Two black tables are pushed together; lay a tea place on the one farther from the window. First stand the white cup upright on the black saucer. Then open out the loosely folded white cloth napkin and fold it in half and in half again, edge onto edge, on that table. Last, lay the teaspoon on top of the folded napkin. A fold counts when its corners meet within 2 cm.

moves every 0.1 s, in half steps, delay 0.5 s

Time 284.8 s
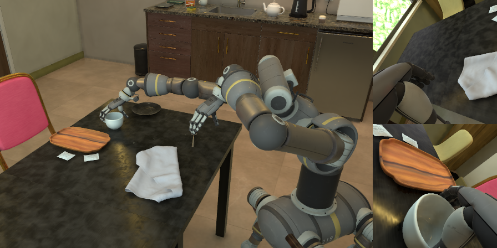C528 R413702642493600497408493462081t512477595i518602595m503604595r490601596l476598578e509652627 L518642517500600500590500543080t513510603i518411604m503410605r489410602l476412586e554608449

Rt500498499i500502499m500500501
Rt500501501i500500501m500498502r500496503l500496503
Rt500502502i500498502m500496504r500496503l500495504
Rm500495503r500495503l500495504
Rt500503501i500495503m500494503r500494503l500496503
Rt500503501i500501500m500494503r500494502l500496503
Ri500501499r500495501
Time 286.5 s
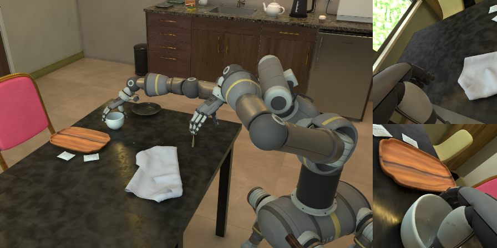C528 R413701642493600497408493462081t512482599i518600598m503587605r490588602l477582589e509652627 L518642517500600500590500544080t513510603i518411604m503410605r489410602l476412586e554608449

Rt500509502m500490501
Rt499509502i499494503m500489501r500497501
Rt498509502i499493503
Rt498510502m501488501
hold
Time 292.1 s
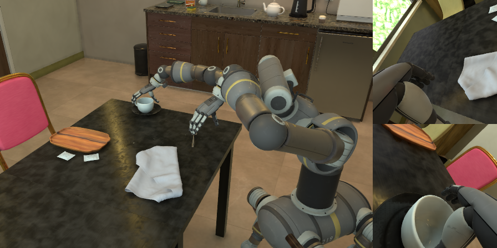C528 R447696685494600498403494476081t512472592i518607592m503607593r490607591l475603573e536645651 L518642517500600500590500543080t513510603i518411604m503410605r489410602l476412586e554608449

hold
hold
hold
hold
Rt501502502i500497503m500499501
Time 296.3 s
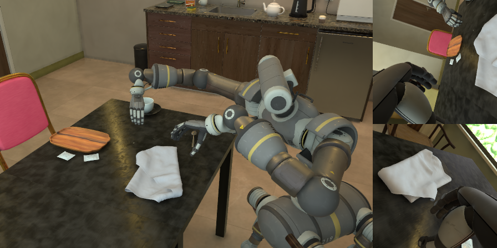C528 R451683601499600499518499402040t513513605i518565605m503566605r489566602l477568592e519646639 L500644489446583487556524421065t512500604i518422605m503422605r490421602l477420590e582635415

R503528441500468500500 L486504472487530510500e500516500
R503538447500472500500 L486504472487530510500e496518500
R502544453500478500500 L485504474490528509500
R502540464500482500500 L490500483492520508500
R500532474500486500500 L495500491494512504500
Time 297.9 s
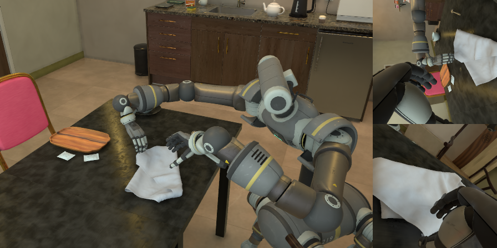C528 R453697570500600500569500428040t513513605i518565605m503566605r489566602l477568592e504652619 L492645475429570505501509400065t512500604i518422605m503422605r490421602l477420590e584643414

R500534496
R501522498e499500497
R500518500
R500516500
hold
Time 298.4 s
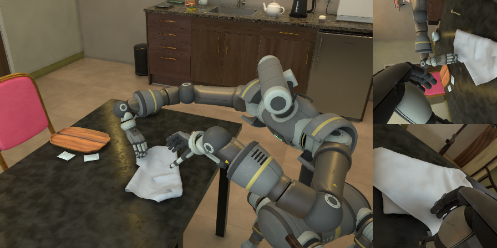C528 R453705569500600500569500428040t513513605i518565605m503566605r489566602l477568592e503656618 L492645475429570505501509400065t512500604i518422605m503422605r490421602l477420590e584643414

hold
Ri500501500
hold
R499504502
R500510500
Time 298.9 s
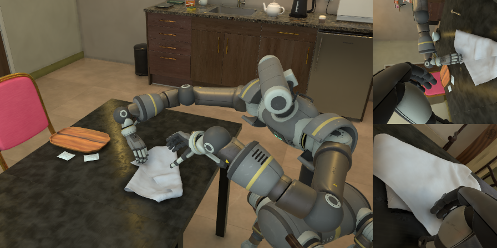C528 R453710569500600500569500428040t513513605i518565605m503566605r489566602l477568592e503657617 L492645475429570505501509400065t512500604i518422605m503422605r490421602l477420590e584643414

R500514500m500500501
Rt500502500i500499501m500499501r500498500l500499500
Rt500505500i500495501m500496501r500495500l500496500
Rm500495500r500495500l500496500
R497516501t500505500i500494500m500495500r500494500l500496500
Rt500505500i500493500m500494500r500494500l500496500
Rt499505500i499498500m500495500r500494500l500496500
Rt499506500m500494500r500494500l500495500
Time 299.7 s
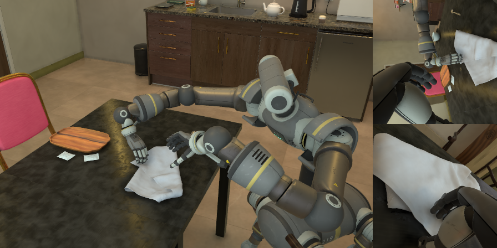C528 R453710569500600499569499428038t513514605i518564606m503564605r489564602l477567592e503657617 L493645475429570505501509400065t512500604i518422605m503422605r490421602l477420590e584643414

Rt500506499m500494499r500494500l500495500
Rt500507500m500494500r500494500l500495500
Rm500495500r500494500l500495500
R499516502t500505500m500495500r500494500l500495500
Rt500507500m500495500r500494500l500495500
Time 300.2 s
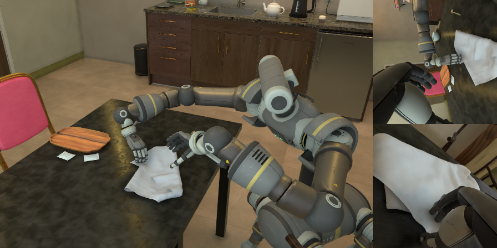C528 R453710569501600499569499428028t513519605i518564606m503556606r489555603l477560592e503657617 L493645475429570505501509400065t512500604i518422605m503422605r490421602l477420590e584643414

Rt500508499m500495500r500494499l500495500
Rt500509499m500495500r500494499l500495500
Rt500510499m500494500r500495500l500495500
Rt500509499m500494500l500495500
Rt500509499m500495500l500495500
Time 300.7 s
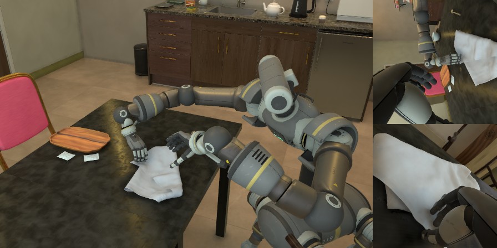C528 R453710569500600499569499428020t513524606i518564606m503548605r489545603l477552592e503657617 L493645475429570505501509400065t512500604i518422605m503422605r490421602l477420590e584643414

Rt500509499l500495500
Rt500509499l500496500
Rt501514496i500493499m500497498r500505500l500501500
Rt504529485i500483496m501492495l500504500
Rt507542472i500474491m502488492r500502500l500502500
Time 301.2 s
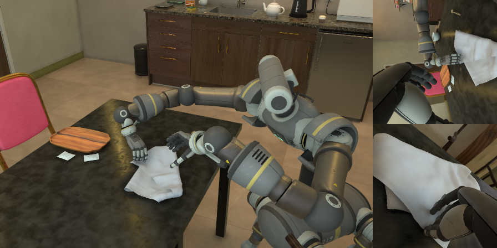C528 R453710569500600499569500428007t512532606i517564606m503539606r489539603l477543592e503657617 L493645475429570505501509400065t512500604i518422605m503422605r490421602l477420590e584643414

Rt506535472i499475491m502489493
Rt505528478
Rt506517485i499481493m500497498
Rt508517485
hold
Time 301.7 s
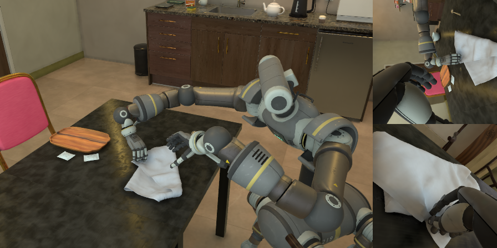C528 R453710568500600499569499428000t515552599i518559605m504532602r489543602l477544592e503657617 L493645475429570505501509400065t512500604i518422605m503422605r490421602l477420590e584643414

Rt506514488i498490496
Rt505512490
hold
Rt506512489
Rt507513488i499491496r500500501l500499500
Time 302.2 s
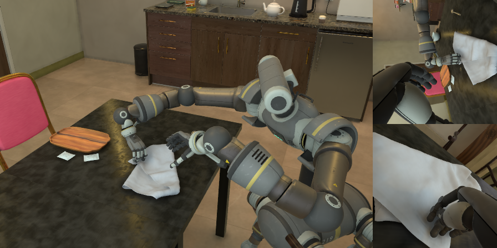C528 R453711569500600500569500428000t513565591i519544601m504529600r490540602l477543592e503657617 L493645475429570505501509400065t512500604i518422605m503422605r490421602l477420590e584643414

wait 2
Rt505512489r500501500
Ri497492497
Rt505511490
Ri498492497
R499502502
R496482505
R492458508i499491496
R492438510
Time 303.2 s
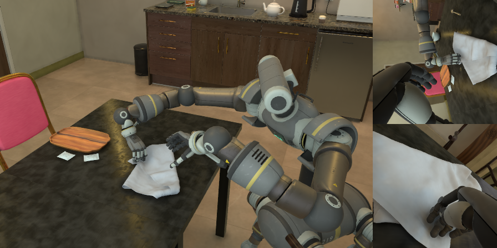C528 R453711569500600500569500428000t511566591i517543600m504529599r490539601l477542592e503657617 L493645475429570505501509400065t512500604i518422605m503422605r490421602l477420590e584643414

R492432510 L500500500
R492442508
R493458506
R497476503t507508492i501492497m500502500r500502500l500502500
Rt505502496i501495498m500504501
Rt502495502i501500500m499505503
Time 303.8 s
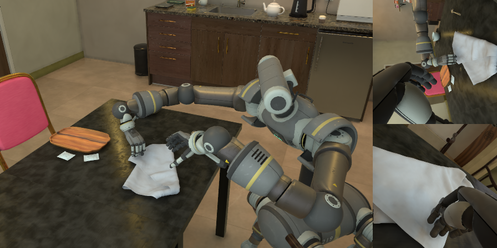C528 R451699571500600500569500428000t511566591i517544600m504529599r490540602l477542592e503653617 L492645475429570505501509400065t512500604i518422605m503422605r490421602l477420590e584643414

Rt499489508i500504502m499506504
Rt497483512i501508503m499507505
Rt497477513i501511503m498508504
R500502500500504500500t498477511i503510502m499508503r499502501l500501500
R499504497500510500500t498476508i501510501m498514503r499509501l499508501
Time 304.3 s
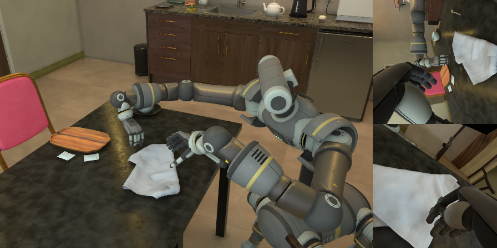C528 R450693572500600500569500428000t514566589i519543600m504531600r490542602l477544592e502651617 L492645475429570505501509400065t512500604i518422605m503422605r490421602l477420590e584643414

R497506497500518500500t498472506i500509501m498518503r500513500l499515500e506496511
R498510495500526500500t497474504i499507501m499518502r500515500l500514500
R499510493500532500500t499479501m501514500r501510500l501509499
R496512494500534500500i498502501r500508500l501507499
R496512494500536500500
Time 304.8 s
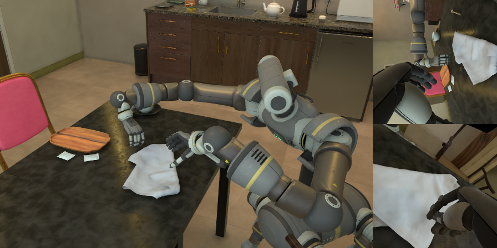C528 R450693571500600500567500426000t512550600i521553604m503538604r489543602l477545592e503651618 L492645475429570505501509400065t512500604i518422605m503422605r490421602l477420590e584643414

R496510494500536500500t501497499
R497510492498534499500t501499500i499500500
R497512492498534499500
R498512495499534502500t501500500
R498510495500534500500
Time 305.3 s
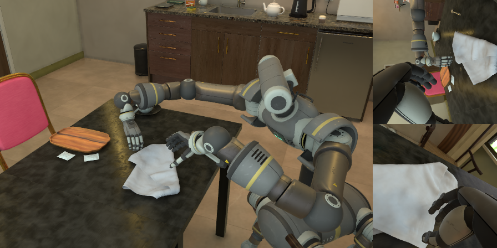C528 R450696570500600500545500411031t510518605i520562605m503561606r490561602l477562592e506652623 L492645475429570505501509400065t512500604i518422605m503422605r490421602l477420590e584643414

R496510494500536500500i499500500m501501499e514492519
R497512492500536500500t501500500
R498510495500532500500
R498510495500528500500
R497508497500520500500
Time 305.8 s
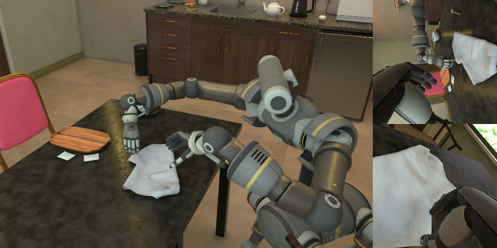C528 R449699568500600500513500401033t511517605i518562605m503562606r489563602l477564592e511652629 L492645475429570505501509400065t512500604i518422605m503422605r490421602l477420590e584643414

R499504497500512500500
hold
hold
hold
R500518500
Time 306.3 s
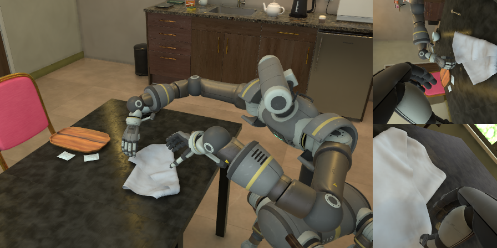C528 R448701566500600500482500402033t512517605i517562605m504562605r489563602l477564591e513651633 L492645475429570505501509400065t512500604i518422605m503422605r490421602l477420590e584643414

R502534501
R501534503
R499526502
R500522500
R501520498
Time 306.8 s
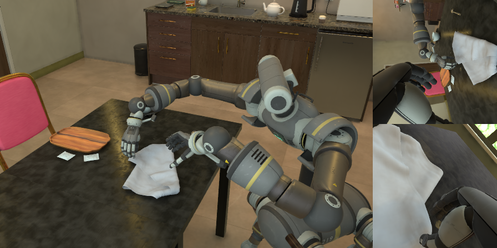C528 R448703566500600500479500402033t512517605i517562605m504562605r489563602l477564591e514652633 L492645475429570505501509400065t512500604i518422605m503422605r490421602l477420590e584643414

R500512500
hold
R500508500500502500500
hold
hold
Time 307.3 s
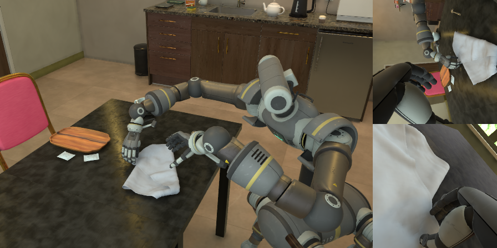C528 R448710566500600500479500402034t513516605i517562605m504562605r489563602l477564591e513654632 L492645475429570505501509400065t512500604i518422605m503422605r490421602l477420590e584643414

R499514502
R499518502498498499500t500503499i500499500m500499500r500498500l500498500
Rt500506500i500495500m500496500r500495500l500494500
Rt500505500r500495500
R502520501i500495500m500496500r500495500l500495500
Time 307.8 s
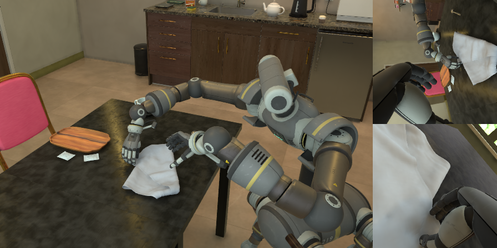C528 R448710566500600500478500402034t513516605i517562605m504562605r489563602l477564591e514654633 L492645475429570505501509400065t512500604i518422605m503422605r490421602l477420590e584643414

Rt500505500i500495500m500496500r500495500l500495500
Rt500501500i500495500m500496500r500495500l500495500
Ri500495500m500496500r500495500l500495500
Ri500495500m500496500r500495500l501495500
R501520503i500494500m500496500r500494500l501495500
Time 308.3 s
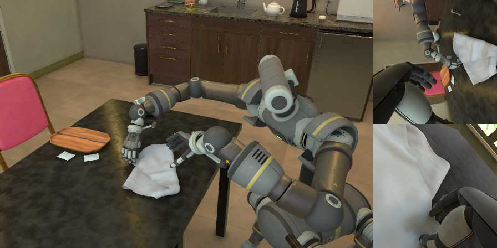C528 R448710566499600500479500402029t513516605i517557605m504558605r489557602l476557592e514654632 L493645475429570505501509400065t512500604i518422605m503422605r490421602l477420590e584643414

Ri500494500m500496500r500494500l500495500
Ri500494500m500496500r500494500l500495500
Ri500493500m500496501r500494500l500495500
Ri500498499m500495500r500494500l500495500
Rm500495500r500495500l500495500
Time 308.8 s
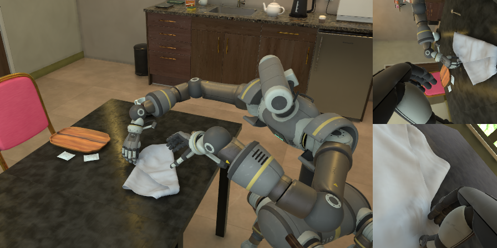C528 R448710566499600499479499402024t513515605i517551606m504552605r489548602l477549592e513654632 L493645475429570505501509400065t512500604i518422605m503422605r490421602l477420590e584643414

Rm500494500l500496500
Rm500495500
Rm500495500
Rt500510499i500498499m500499499r500501500l500501500
Rt501523495i500491497m500497498r500500499l501500500
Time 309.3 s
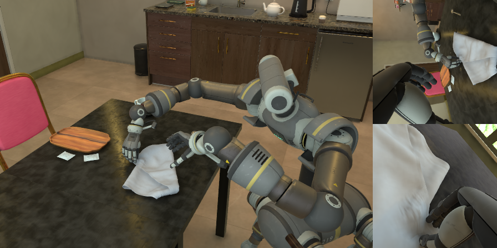C528 R448710566499600499479499402018t513516605i517546605m504545605r489540603l476542592e514654632 L493645475429570505501509400065t512500604i518422605m503422605r490421602l477420590e584643414

Rt503534488i499486494m500494496
Rt504533486i499486493m500493496r500499500l500499500
Rt504525488i499488494m501493497
Ri500487494
Rt504526488i499486494m502493497
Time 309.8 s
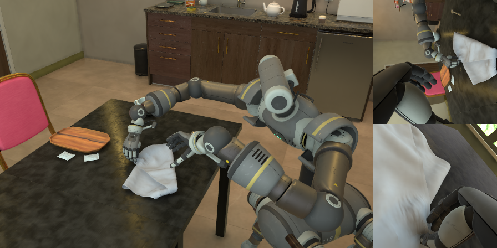C528 R448710566499600500479500402007t512522604i518543604m504539604r489539602l477541592e514654633 L493645475429570505501509400065t512500604i518422605m503422605r490421602l477420590e584643414

Ri498486494m502493497
R502516501t503527487i498485494
Rt504528487i498485493
Rt504529486
Rt504530486i498485492
hold
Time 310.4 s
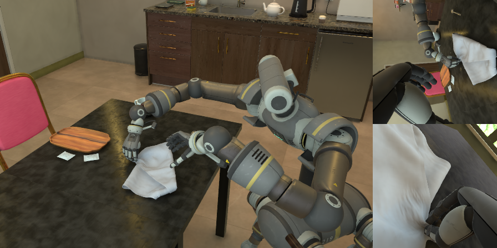C528 R448710566499600499479499402000t513530603i518540604m503536603r489538602l477540592e514654633 L493645475429570505501509400065t512500604i518422605m503422605r490421602l477420590e584643414

hold
Rt504530485i498484491m502493496
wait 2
R502514501
R509494499
R513468499
R516442498
R519432497e510472513
R516442498
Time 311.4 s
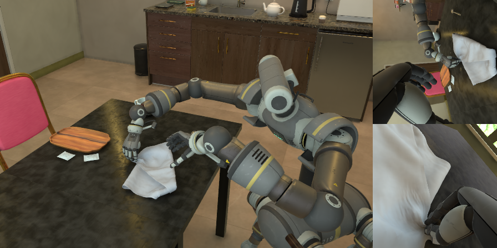C528 R448710566499600499479499402000t513531604i518539604m503536604r489538602l477540592e514654633 L493645475429570505501509400065t512500604i518422605m503422605r490421602l477420590e584643414

R512456496
R505478498
hold
hold
R500502500
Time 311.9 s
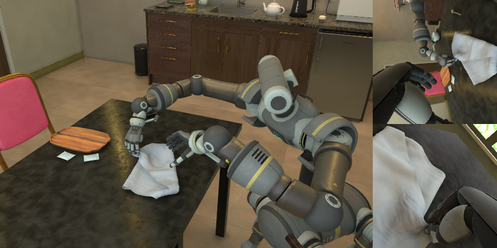C528 R452698566499600499479499402000t512531604i518540605m503537605r489538602l477540592e516649636 L492645475429570505501509400065t512500604i518422605m503422605r490421602l477420590e584643414

hold
hold
hold
hold
hold
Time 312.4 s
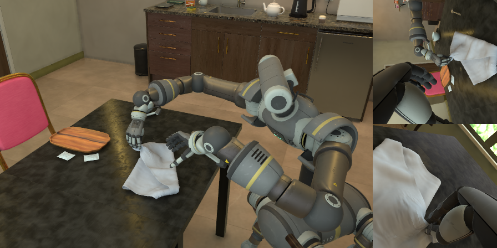C528 R453694565500600499479499402000t512532604i518540605m503537605r489538602l477540592e517649636 L492645475429570505501509400065t512500604i518422605m503422605r490421602l477420590e584643414

R500502500
hold
hold
hold
hold
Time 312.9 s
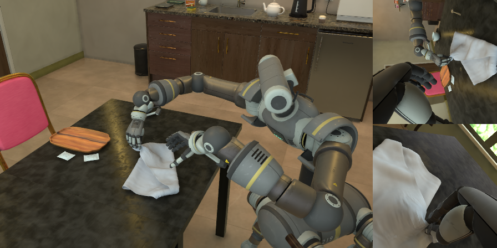C528 R453694565500600499479499402000t512532604i518540605m503537605r489538602l477540592e517649636 L492645475429570505501509400065t512500604i518422605m503422605r490421602l477420590e584643414

hold
hold
hold
hold
hold
hold
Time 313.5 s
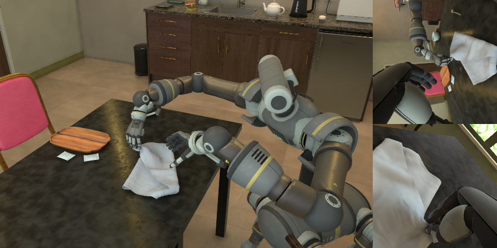C528 R453694565500600499479499402000t512532603i518540605m503537605r489538602l477540592e517649636 L492645475429570505501509400065t512500604i518422605m503422605r490421602l477420590e584643414

hold
hold
hold
hold
hold
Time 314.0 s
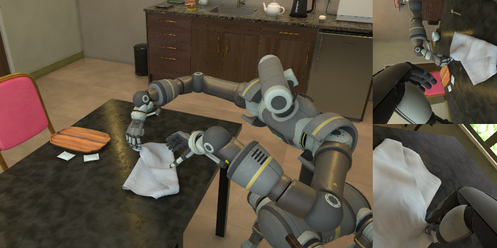C528 R453694565500600499479499402000t512532603i518540605m503537605r489538602l477540592e517649636 L492645475429570505501509400065t512500604i518422605m503422605r490421602l477420590e584643414

hold
hold
hold
hold
R502476494499508502500
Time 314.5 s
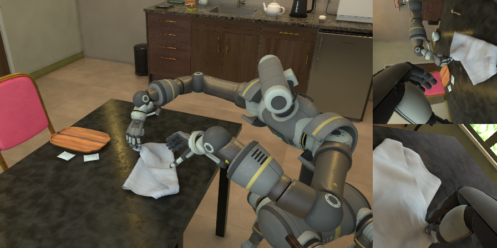C528 R453694565500600499479499402000t512532603i518540605m503537605r489538602l477540592e517649636 L492645475429570505501509400065t512500604i518422605m503422605r490421602l477420590e584643414

R504448491499516508500
R505424489499522513500
R506410485499526513500
R503406482496528514500
R501404481496528514500
R499402482499530513500
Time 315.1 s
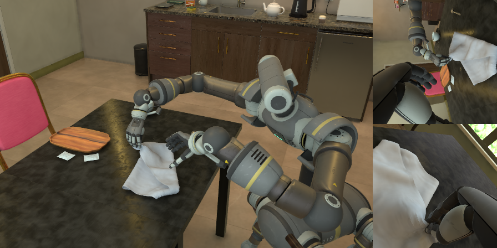C528 R453686564496600499471498404000t512533603i518540605m503537605r489538602l477540592e518647638 L492645475429570505501509400065t512500604i518422605m503422605r490421602l477420590e584643414

R494400478499530513500e482472482
R490398476497532512500
R488398478498534510500
R486400477498534510500
R487400475498534510500
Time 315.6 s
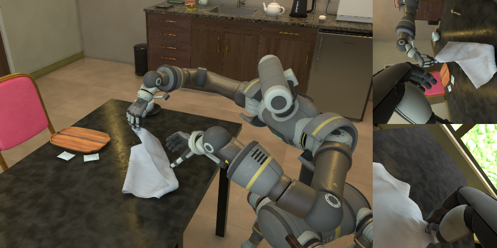C528 R453660559483598500447491416000t512533603i518540605m503537605r489538602l477540592e518643638 L492645475429570505501509400065t512500604i518422605m503422605r490421602l477420590e584643414

R487400475498534510500e470452448
R486400477500534511500
R486400477500534511500e468456430
R485402474497534512500
R485402474497534512500
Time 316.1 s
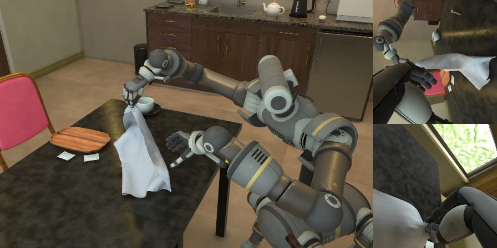C528 R449631553474596505424483437000t512533603i518541605m503538605r489538602l477540592e510634628 L492645475429570505501509400065t512500604i518422605m503422605r490421602l477420590e584643414

R487400475500534511500
R486402472500534511500
R482412466500532511500e506432418
R474448452501524509500e505452422
R472488443500518506500e499478430
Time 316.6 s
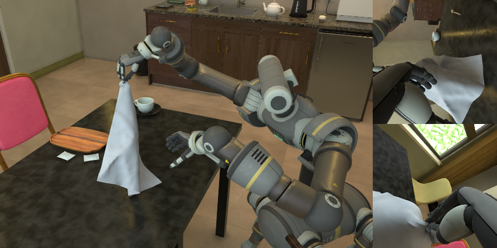C528 R445606547467594512411474462000t512533603i518541605m503538605r489538602l477540592e503619609 L492645475429570505501509400065t512500604i518422605m503422605r490421602l477420590e584643414

R473520450e494500452
R480526466499502502500e494508478
R494514484
R502502496499500502500
hold
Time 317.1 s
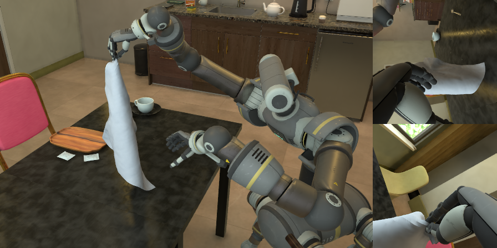C528 R439589535465591521407467487000t512533603i518541605m503538605r489538602l477540592e503605587 L492646475429570505501509400065t512500604i518422605m503422605r490421602l477420590e584643414

R497504501
hold
hold
R502498501
R500498500
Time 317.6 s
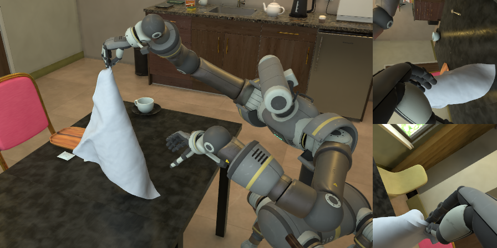C528 R437592531464591521407466487000t512533603i518541605m503538605r489538602l477540592e502606584 L492645475429570505501509400065t512500604i518422605m503422605r490421602l477420590e584643414

R500498500
hold
hold
hold
hold
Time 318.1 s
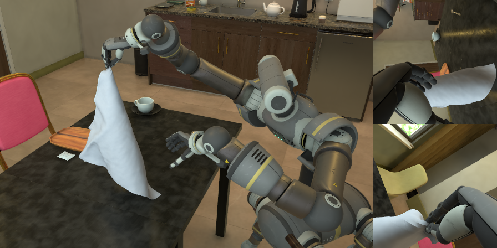C528 R437592532464591521407466487000t512533603i518541605m503538605r489538602l477540592e502606584 L492645475429570505501509400065t512500604i518422605m503422605r490421602l477420590e584643414

hold
hold
hold
hold
hold
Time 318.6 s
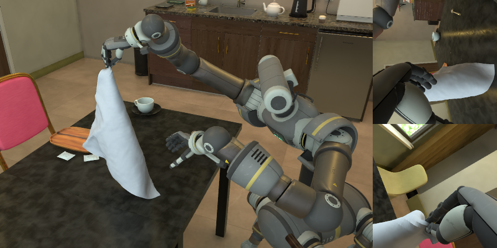C528 R437592531464591521407466487000t512533603i518541605m503538605r489538602l477540592e502606584 L492645475429570505501509400065t512500604i518422605m503422605r490421602l477420590e584643414

hold
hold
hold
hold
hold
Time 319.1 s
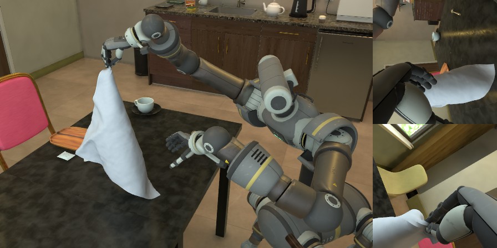C528 R437592531464591521407466487000t512533603i518541605m503538605r489538602l477540592e502606584 L492645475429570505501509400065t512500604i518422605m503422605r490421602l477420590e584643414

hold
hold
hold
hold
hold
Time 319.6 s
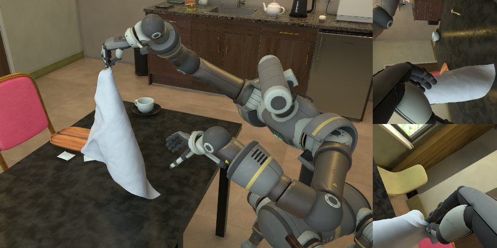C528 R437592532464591521407466487000t512533603i518541605m503538605r489538602l477540592e502606584 L492645475429570505501509400065t512500604i518422605m503422605r490421602l477420590e584643414

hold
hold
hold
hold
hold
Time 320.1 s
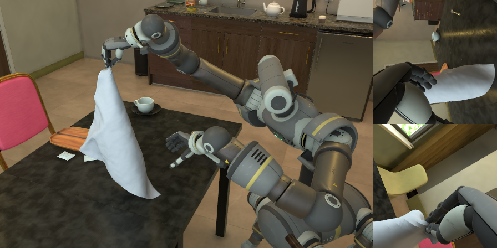C528 R437592532464591521407466487000t512533603i518541605m503538605r489538602l477540592e502606584 L492645475429570505501509400065t512500604i518422605m503422605r490421602l477420590e584643414

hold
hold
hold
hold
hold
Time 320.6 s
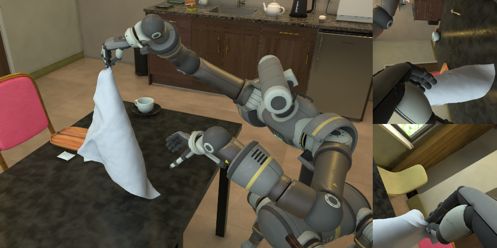C528 R437592532464591521407466487000t512533603i518541605m503538605r489538602l477540592e502606584 L492645475429570505501509400065t512500604i518422605m503422605r490421602l477420590e584643414

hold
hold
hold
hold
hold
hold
